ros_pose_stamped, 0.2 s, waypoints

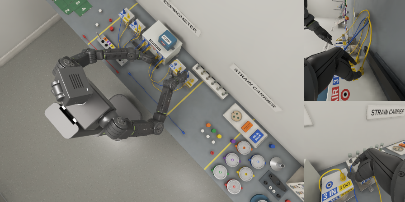R 646 -195 184, 51 47 -72, 70 -71 3, 13, tips 13 21 104, 13 57 106, 5 37 62, -9 34 55, -18 33 50. L 586 57 76, 72 -5 -69, -3 99 -10, 13, tips 12 -21 104, 13 -57 105, 5 -36 62, -8 -34 56, -18 -32 50. Base. Camera 216 -331 1428, 9 10 -99, 73 -68 0
right_pose: {position: {x: 0.6463, y: -0.1953, z: 0.1835}, orientation: {x: -0.855, y: -0.359, z: -0.351, w: 0.127}}
right_gripper: {position: 0.0128}
right_thumb: {thumb_x: 0.0128, thumb_y: 0.0215, thumb_z: 0.1043}
right_index: {index_x: 0.0127, index_y: 0.0570, index_z: 0.1057}
right_middle: {middle_x: 0.0055, middle_y: 0.0368, middle_z: 0.0618}
right_ring: {ring_x: -0.0085, ring_y: 0.0338, ring_z: 0.0552}
right_little: {little_x: -0.0181, little_y: 0.0329, little_z: 0.0499}
left_pose: {position: {x: 0.5864, y: 0.0573, z: 0.0764}, orientation: {x: -0.033, y: 0.918, z: -0.041, w: 0.393}}
left_gripper: {position: 0.0128}
left_thumb: {thumb_x: 0.0123, thumb_y: -0.0213, thumb_z: 0.1043}
left_index: {index_x: 0.0129, index_y: -0.0569, index_z: 0.1051}
left_middle: {middle_x: 0.0054, middle_y: -0.0364, middle_z: 0.0620}
left_ring: {ring_x: -0.0083, ring_y: -0.0336, ring_z: 0.0556}
left_little: {little_x: -0.0182, little_y: -0.0324, little_z: 0.0496}
base: {forward: 0.0000, left: 0.0000, turn_left: 0.000}

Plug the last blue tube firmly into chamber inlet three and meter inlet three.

right_pose: {position: {x: 0.6068, y: -0.2385, z: 0.2080}, orientation: {x: -0.812, y: -0.442, z: -0.368, w: 0.099}}
right_thumb: {thumb_x: 0.0130, thumb_y: 0.0216, thumb_z: 0.1044}
right_index: {index_x: 0.0126, index_y: 0.0570, index_z: 0.1057}
right_middle: {middle_x: 0.0054, middle_y: 0.0369, middle_z: 0.0614}
right_ring: {ring_x: -0.0086, ring_y: 0.0334, ring_z: 0.0554}
right_little: {little_x: -0.0176, little_y: 0.0328, little_z: 0.0494}
left_pose: {position: {x: 0.5777, y: 0.0834, z: 0.1154}, orientation: {x: -0.085, y: 0.921, z: -0.015, w: 0.380}}
left_gripper: {position: 0.0124}
left_thumb: {thumb_x: 0.0122, thumb_y: -0.0215, thumb_z: 0.1039}
left_index: {index_x: 0.0122, index_y: -0.0578, index_z: 0.1050}
left_middle: {middle_x: 0.0054, middle_y: -0.0363, middle_z: 0.0620}
left_ring: {ring_x: -0.0084, ring_y: -0.0341, ring_z: 0.0548}
left_little: {little_x: -0.0180, little_y: -0.0324, little_z: 0.0496}
